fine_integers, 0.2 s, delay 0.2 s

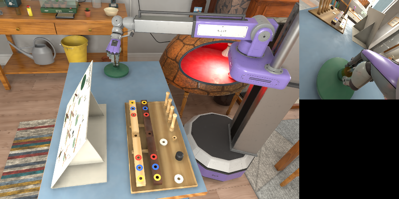R 827 182 68, 0 0 -100, -8 100 0, 24, tips 14 26 122, 24 65 123, 6 65 123, -8 28 65, -17 31 56. Camera 427 1177 730, 13 -73 -67, -97 -24 8
82707,18222,6816,1281,-31380,-73,2431,1428,2581,12200,2424,6492,12322,594,6534,12270,-823,2832,6491,-1657,3084,5622

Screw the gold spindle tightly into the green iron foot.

82792,18210,5864,1283,-31386,-73,949,1729,4818,11425,2200,5164,12018,572,5659,11940,-847,2846,6316,-1657,3100,5756
